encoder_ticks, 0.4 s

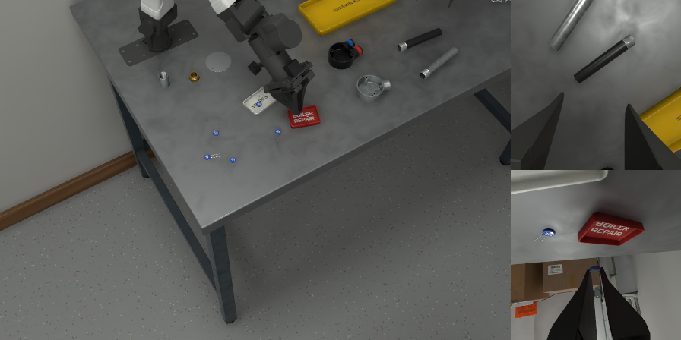R joints 24 6 123 4 95 4, 452 -135 60, 70 22 -68, -31 95 -1, 13. L joints -11 -2 111 64 83 118, 374 302 109, 13 -9 -99, -78 -63 -4, 75. Camera 1150 -624 1232, -45 24 -86, 50 86 -2
2326,2120,3449,2088,3131,2092,13,1922,2028,3313,2782,2995,3388,75

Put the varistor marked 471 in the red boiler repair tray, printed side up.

2338,2170,3399,2149,3078,2044,11,1922,2028,3313,2782,2995,3388,75
